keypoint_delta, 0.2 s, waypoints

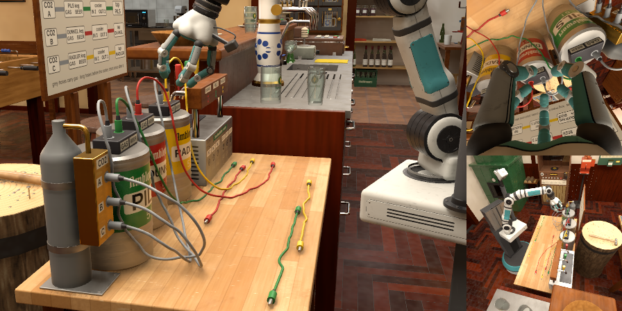R -125 157 1231, -42 91 5, -91 -42 -4, 49, tips 0 -32 147, 31 -10 146, 19 27 147, -19 26 146, -31 -10 147. Base. Camera 547, 0 27 96, 100 0 0

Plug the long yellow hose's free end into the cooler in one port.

R512507554520504501509510485t500500499i501500501m501501500r500500500l500500500 B500500500
